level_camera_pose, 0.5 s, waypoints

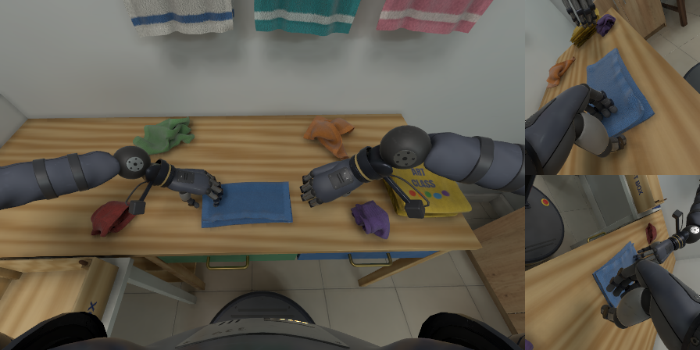R 146 468 268, -1 94 34, -93 12 -34, 23, tips 15 28 124, 21 66 125, 4 66 125, -12 66 122, -28 68 109. L -164 553 296, 9 100 1, -99 9 -12, 40, tips 15 -19 124, 21 -74 126, 4 -74 125, -13 -75 122, -28 -76 109. Base. Head 0 54. Camera 1356, 0 81 58, 100 0 0
R536617317499594534407512466023t500500500i500500500m500500500r500500500l500500500 L459638324509600501401509488040t500500500i500500500m500500500r500500500l500500500 B500500500 E500500

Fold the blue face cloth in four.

Rt500499500 L459639324509600501401509488040l500500501
